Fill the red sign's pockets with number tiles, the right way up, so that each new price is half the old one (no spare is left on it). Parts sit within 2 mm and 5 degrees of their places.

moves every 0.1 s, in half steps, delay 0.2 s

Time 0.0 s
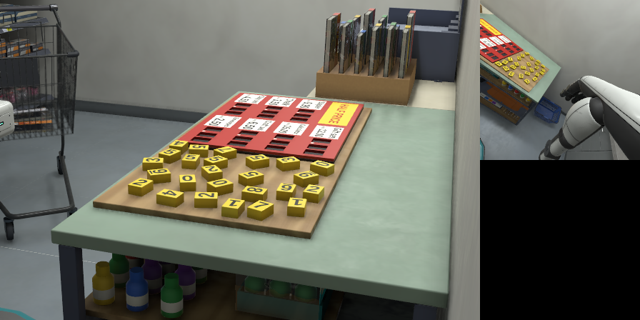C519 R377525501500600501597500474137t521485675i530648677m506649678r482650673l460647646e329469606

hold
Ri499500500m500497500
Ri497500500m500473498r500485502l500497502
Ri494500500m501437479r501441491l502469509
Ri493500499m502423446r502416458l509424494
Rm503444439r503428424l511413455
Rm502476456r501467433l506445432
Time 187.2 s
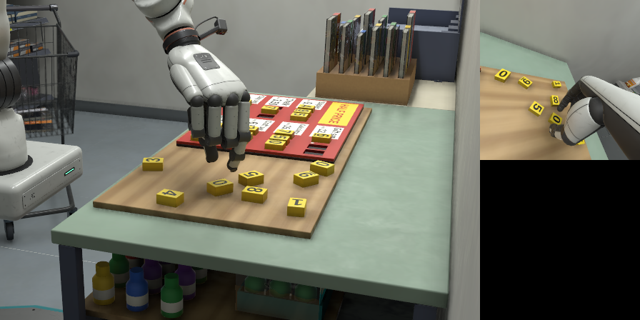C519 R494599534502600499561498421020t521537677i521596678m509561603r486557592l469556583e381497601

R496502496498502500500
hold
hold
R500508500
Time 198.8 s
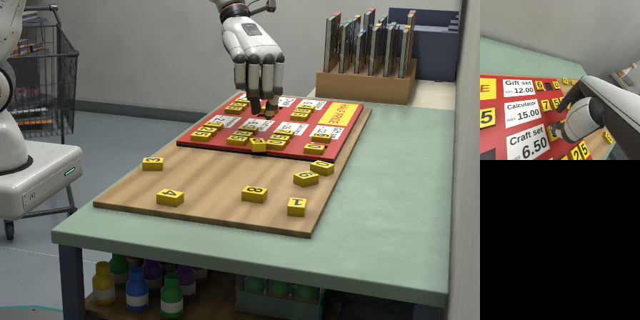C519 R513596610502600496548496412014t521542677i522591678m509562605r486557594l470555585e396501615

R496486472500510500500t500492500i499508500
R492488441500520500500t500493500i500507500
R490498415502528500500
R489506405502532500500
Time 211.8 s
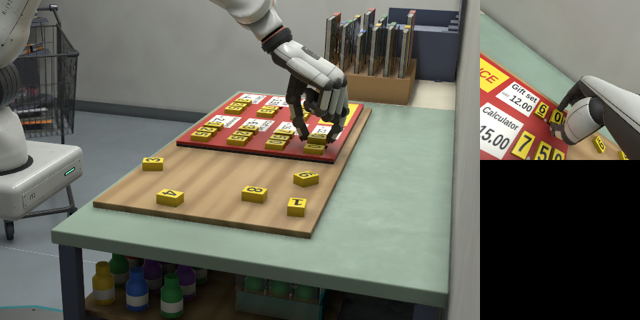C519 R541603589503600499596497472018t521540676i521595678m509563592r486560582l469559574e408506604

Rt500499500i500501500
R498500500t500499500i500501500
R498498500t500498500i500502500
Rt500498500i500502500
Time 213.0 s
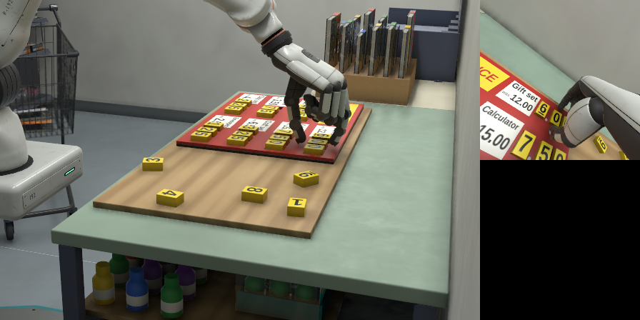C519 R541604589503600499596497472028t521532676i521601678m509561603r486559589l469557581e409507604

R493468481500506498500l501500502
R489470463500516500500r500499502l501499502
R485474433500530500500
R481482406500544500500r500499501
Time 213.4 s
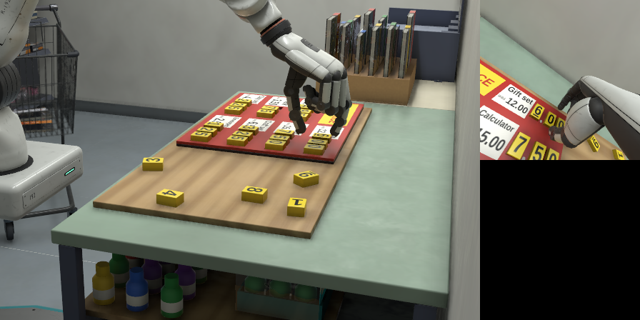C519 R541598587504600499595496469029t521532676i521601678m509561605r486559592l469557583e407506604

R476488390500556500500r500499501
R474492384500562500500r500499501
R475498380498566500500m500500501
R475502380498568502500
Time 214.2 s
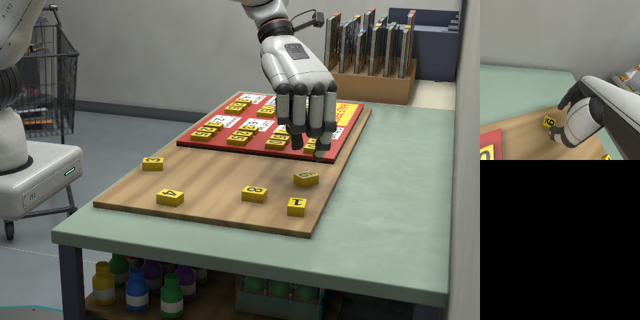C519 R531595541502600498539497408029t521532676i521601678m509561605r486557594l470556584e412509597

R477514396498558502500
R482516414498548502500
R488516443498532502500
R491514465498520502500
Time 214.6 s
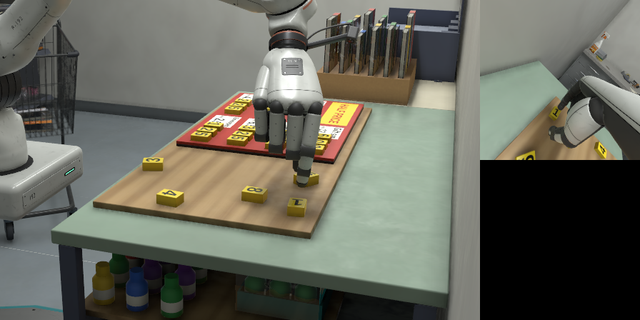C519 R526598517501600498495498400029t521532676i521601678m509561605r486557594l470556584e424520588

R495508486498510502500
R498502496
hold
hold
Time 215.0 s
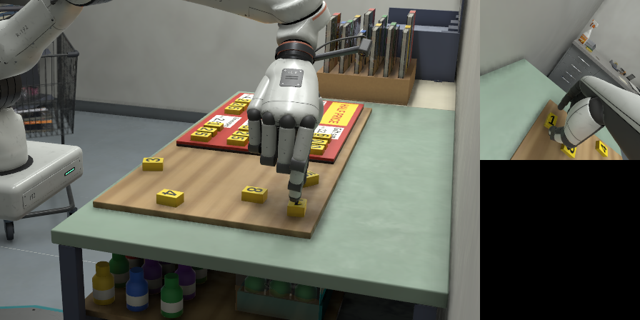C519 R525600510500600497481497402029t521532677i521601678m509561605r486557594l470556584e430527584

hold
hold
hold
R498498502
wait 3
R498508500
R498516500
R498522500500498500500
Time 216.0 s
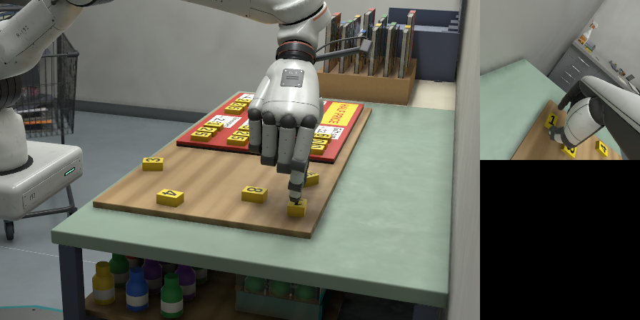C519 R525600511499600497482497402029t521532676i521601678m509561605r486557594l470556584e430527584

R498520500t500503500i500497500
R498518502t501503500m500501499
R500514502t501505499i501494499m500500496r500500496l500500497
R498508500t500503500i500496500m500501500r500499500l500500501
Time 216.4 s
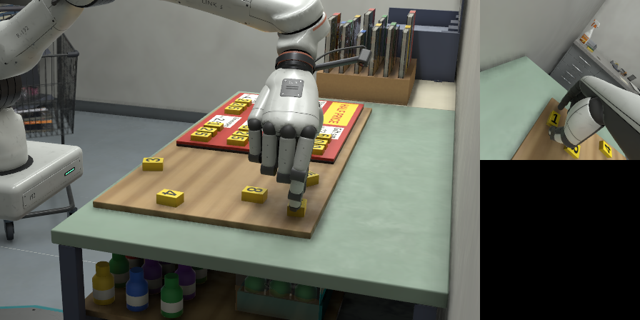C519 R525605510499600497482497402028t521532677i521601678m509561605r486557594l470556584e430528583

R498502500t500503500i500495500m500500502r500500501
R498500500l501500502
Rt500503500i500495500
Rt500504500i500499500
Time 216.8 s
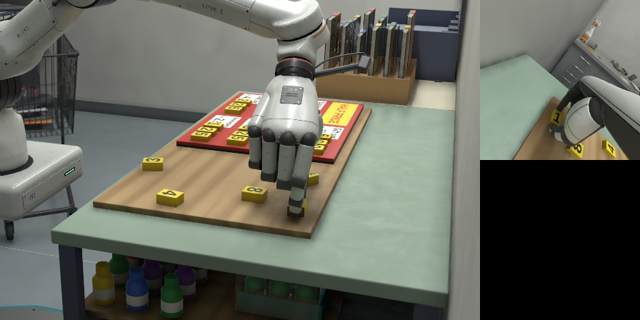C519 R525607510499600497482497402021t521537676i522596678m509562604r486557593l469556584e431528583

Rt499500500i500499500
R498498502t500503499i500495498m500500498r500500498l500500498
R498490500t500504499i500493498m500499495r500500496l500500496
R498482500t501506499r500500496l501500496
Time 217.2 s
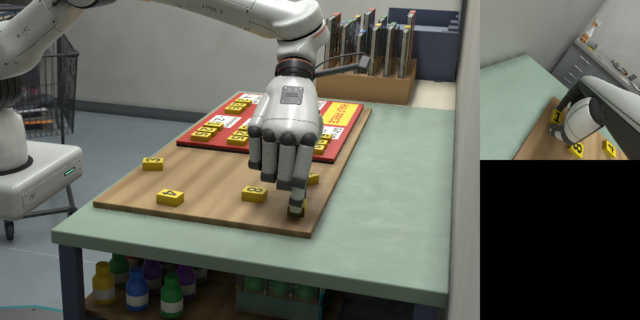C519 R525607510499600497482497402020t521538677i522595678m509562605r486557594l470556585e431528583

R498470500m500500495r500500496l501501496
R498464504m500500495r500500496l501501496
R497464518500496500500r500500496
R497470540500490500500m500500496r499501496l500501497
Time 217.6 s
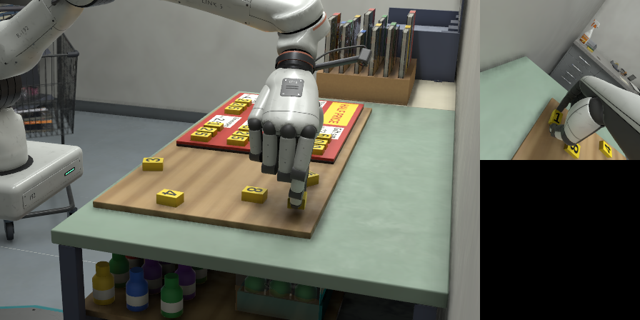C519 R525603511499600497482497402018t521538676i522593678m509561599r486557589l470556580e430527584

R497478574500480500500m500500496r499501496l500501497
R497482602500472500500
R495486620500468500500m500501497r500502497l500501498
R495488626500466500500
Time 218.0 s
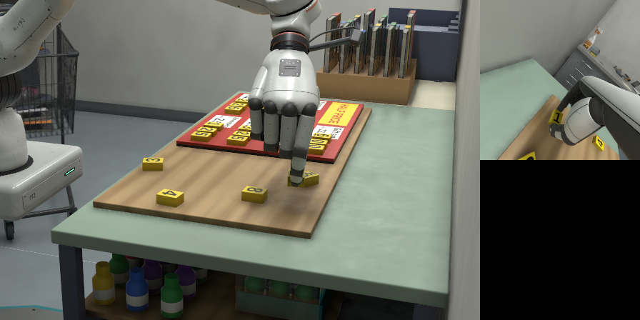C519 R525598522500600497493497400018t521538676i521593678m509561594r486558584l470558576e426521588

R495492630500466500500
R497492628502466500500
R497494628502466500500
R495496628502466500500
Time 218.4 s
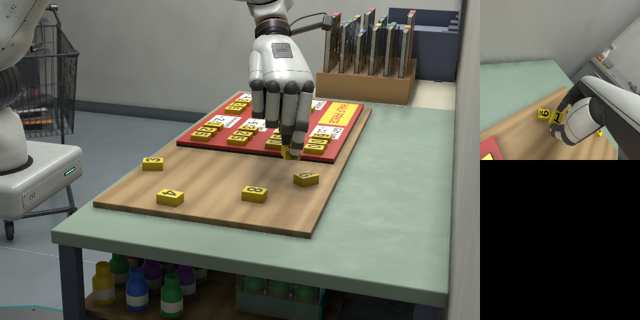C519 R524596550501600495519495402019t521538676i521593678m509562592r486559582l469559574e414510599

R495498628502466500500
R497498628502464500500
R497498626504464500500
R497500628504466500500
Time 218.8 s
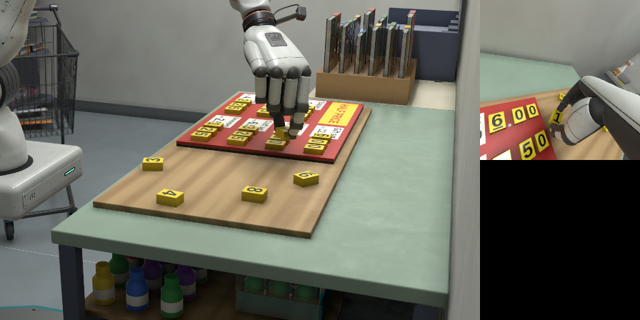C519 R524595574502600495540495409019t521538676i521593678m509562592r486560582l469559574e405505607

R497502626502466500500
R495502626502466500500
R495502626504466500500
R497502626504464500500
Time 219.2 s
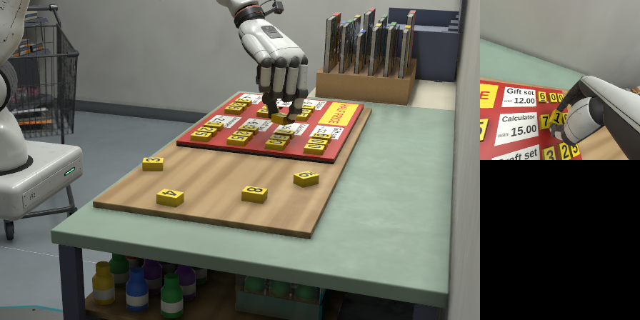C519 R524596602502600496563495422019t521538676i521593678m509562592r486560582l469559574e399502613

R499504628502464500500
R497504628502464500500
R497504626504466500500
R497504622504466500500
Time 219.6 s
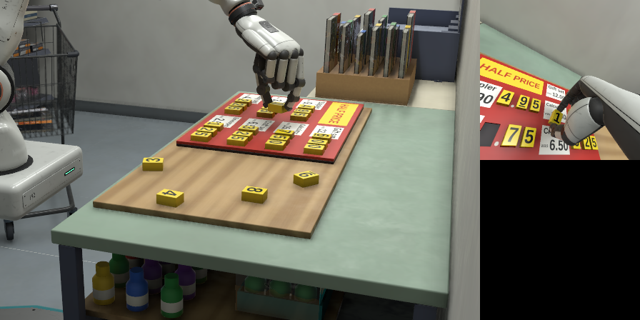C519 R523597634503600496583496444019t522538676i521593678m509562592r486560582l469559574e397502617

R498506610502470500500
R499506590504476498500
R500506560504482498500t500506499m500501500
R500506534502488500500
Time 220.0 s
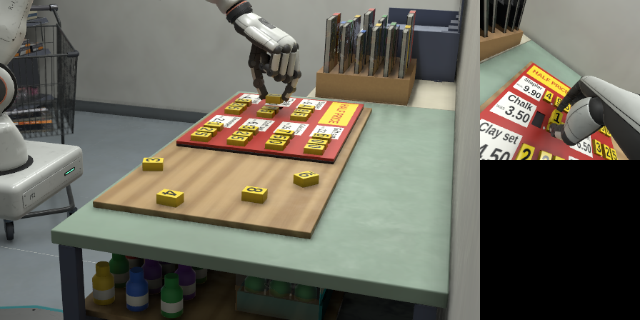C519 R522599659503600497594496465019t522538676i521593678m509562592r486560582l469559574e399503623

R501502514
hold
hold
hold
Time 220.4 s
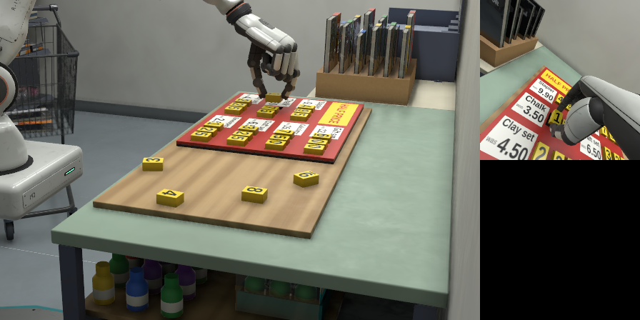C519 R522600666503600498596496472019t521538677i521593678m509563592r486560582l469559574e400504625

R498496498502500500500
R498498498
R498504498
R500510498502500500500
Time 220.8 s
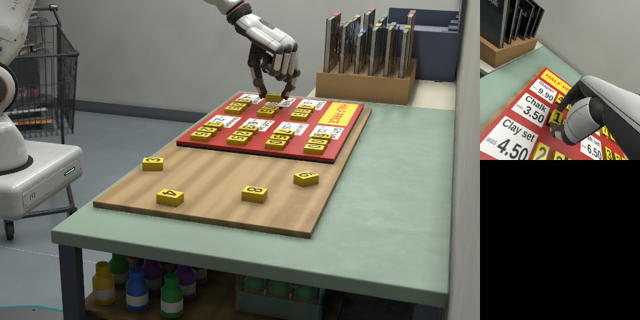C519 R523600666503600499596497472019t521538677i521593678m509563592r486560582l469559574e400504625

R500512498
R498514498
R496512498
R498508498t500505499i501496500
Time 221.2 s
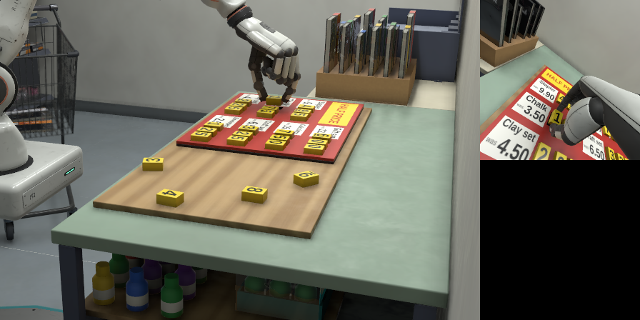C519 R523603666503600500596497472019t521538677i521593678m509563592r486560582l469559574e401505625

R498504498t500502500i500499500
Rt500499500i500500499
Rt500498500i500501499
Rt500498500i500502500
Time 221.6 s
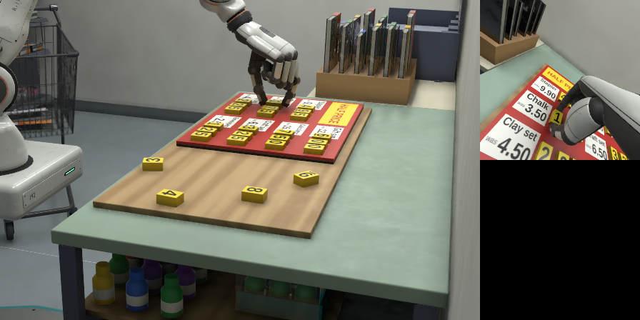C519 R523605666503600500596497472020t521538677i521594678m509563592r486560582l469559574e401505626

R498498500t500498500i500503501
Rt500496500i500504500
Ri500503500m500498505r500500504l501498503
Ri500503500m500500508r500499505l501497505
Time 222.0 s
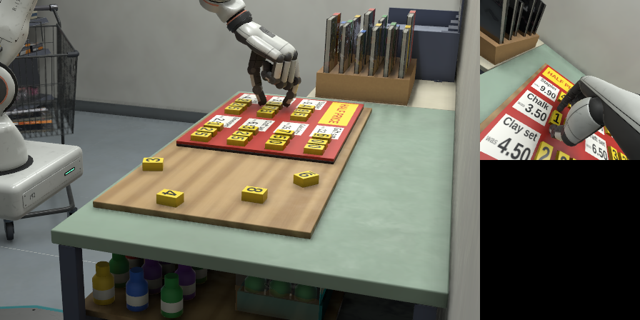C519 R523605666503600500596497472023t521536677i521596678m509563592r486560582l469559574e401505626

R498496498m500500509l500499503
R498492498m500500504r500499503l500499502
R498486498t501497500i500503500m500500503r500500503l500500502
R498478498t501492500i500508500m499500503
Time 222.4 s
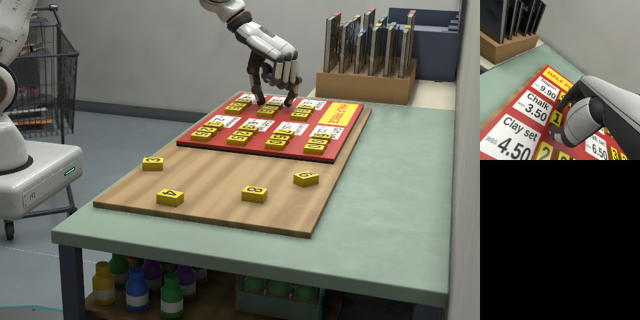C519 R523605666503600500596497472028t521533677i522600678m509562600r486558586l469556578e401505626

R496470498t500487500i500513500r500500503l501500502
R488462497t500486500i500514500m500500503r499500503l501500502
R478452492l501500502
R463440487m500500502r500500503l500500503
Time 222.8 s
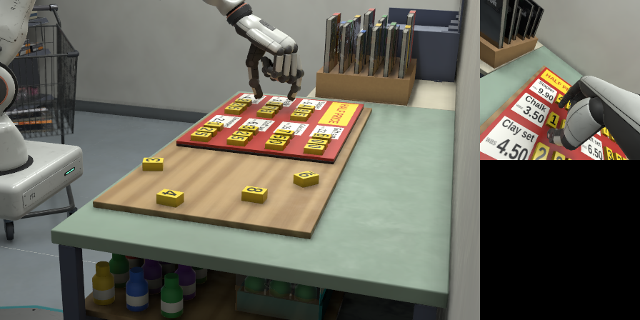C519 R522600666503600500596497472043t521523677i522611678m508562603r486558590l470556581e400504625

R447430482r500499502
R437426481498500500500
R435430479r500499501
R443442482
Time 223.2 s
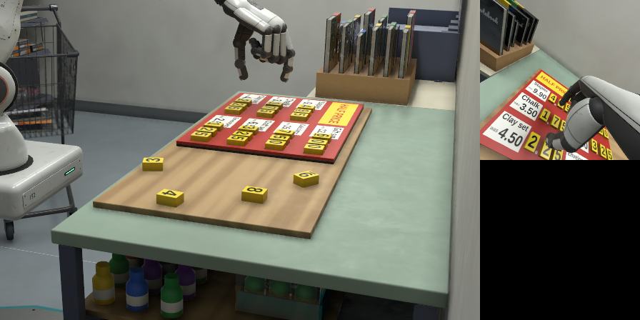C519 R514587663504600500596496471053t522516677i522617678m509562606r486558593l469556584e391500620

R453456483
R467474488
R480488493
R490496497
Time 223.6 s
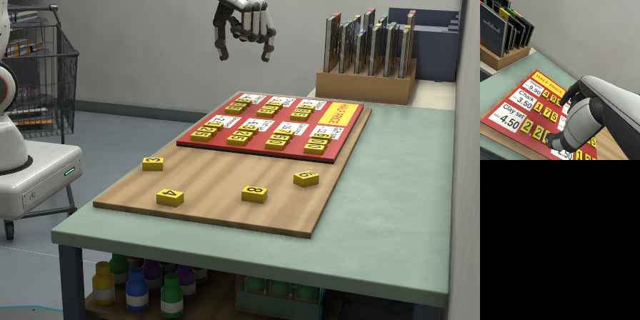C519 R503575660504600499596496471053t521516677i522617678m509562606r486557594l469556584e379497614

hold
hold
hold
hold
hold
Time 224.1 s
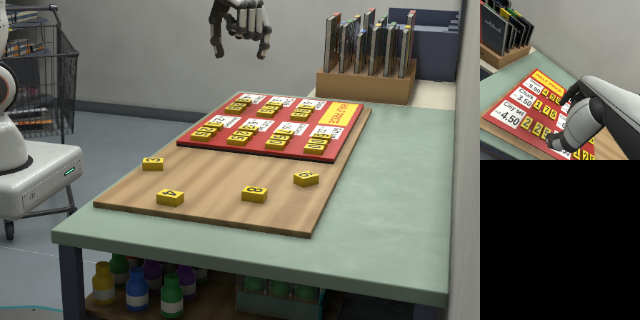C519 R501575659503600499596497471053t521516677i522617678m509562606r486557594l469556584e377497613

R498498496
R498498494
hold
hold
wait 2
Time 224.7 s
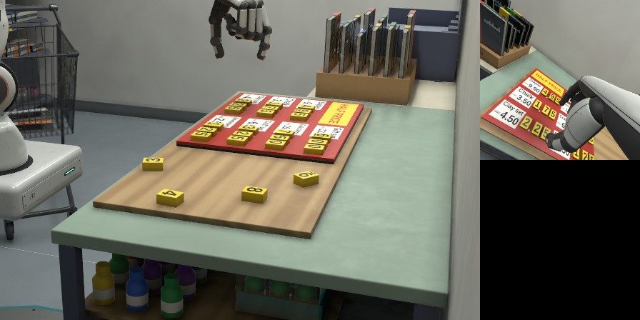C519 R501575659503600499596497472053t521516677i522617678m509562606r486557594l469556584e376497613

hold
hold
hold
hold
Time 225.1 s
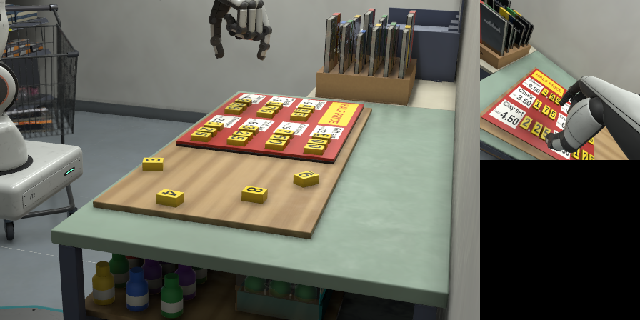C519 R501575659503600499596497472053t521516677i522617678m509562606r486557594l469556584e376497613

hold
hold
hold
hold
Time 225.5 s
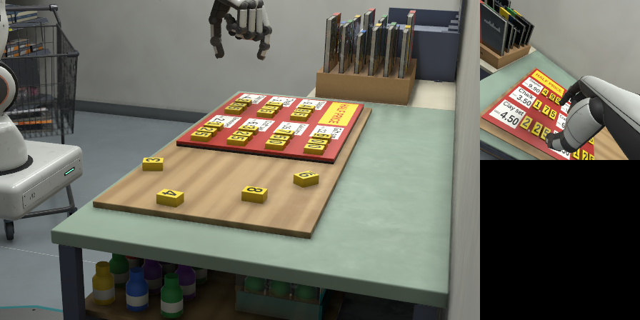C519 R501575659503600499596497472053t521516677i522617678m509562606r486557594l469556584e376497613

done
